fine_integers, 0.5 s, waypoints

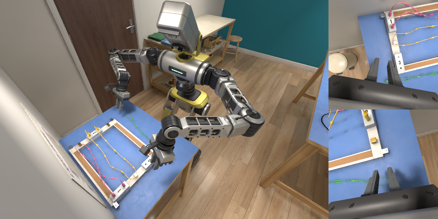R 381 -247 82, 41 2 -91, -8 -100 -5, 22. L 550 200 164, 31 -15 -94, -47 -88 -1, 22. Base. Camera 736 403 741, -55 -44 -71, -62 79 -1
38092,-24655,8188,-30338,1378,-6458,2237,54972,20025,16352,29326,-7378,5237,2174,0,0,0

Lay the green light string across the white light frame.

33061,-24261,6736,-31232,3541,-2959,2237,52631,23421,19567,28490,-9795,4248,2174,16,-3,1
